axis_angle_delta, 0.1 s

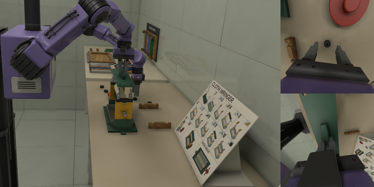R 441 54 242, 0 0 -100, 100 0 0, 16. L 570 336 49, 0 -1 -100, 1 100 -1, 59. Base. Camera 235 -1285 605, 21 92 -32, 98 -19 8

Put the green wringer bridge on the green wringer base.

right position: 0.0 0.6 0.0; rotation: 0.90 -0.42 -0.07 0.4; gripper: 0.0
left position: -0.1 -0.1 0.1
base: 0.0 0.0 0.0
